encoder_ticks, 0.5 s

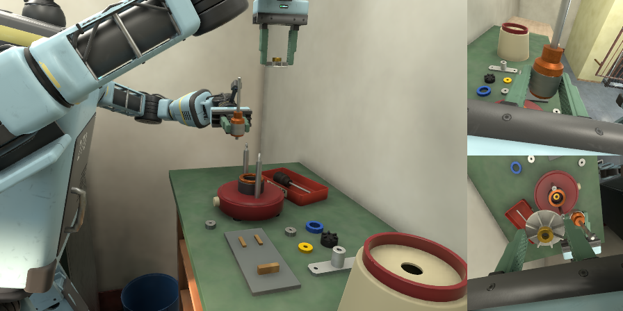R joints 134 -2 -89 46 -68 110 -33, 513 -1 385, 0 0 -100, -100 8 0, 51. L joints 70 48 -58 104 -36 49 -73, 446 70 214, -8 -99 -9, -100 8 -1, 37. Torso joints 490. Base. Camera 221 -726 399, 25 92 -30, 97 -25 3
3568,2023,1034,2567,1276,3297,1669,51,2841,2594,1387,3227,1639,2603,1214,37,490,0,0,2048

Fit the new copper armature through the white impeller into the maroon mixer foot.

3597,2070,1013,2707,1341,3260,1758,42,2833,2495,1397,3114,1661,2625,1158,28,491,0,0,2048
